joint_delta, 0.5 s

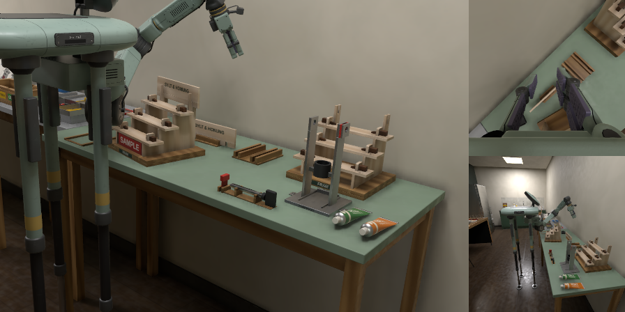R joints -36 117 50 91 78 104 -22, 696 -163 371, 43 -22 -88, -67 -72 -15, 35. Torso joints 618. Base. Camera -839 -1387 594, 75 59 -31, 63 -78 6

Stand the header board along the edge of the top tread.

R501501501500500500500500 B500567499
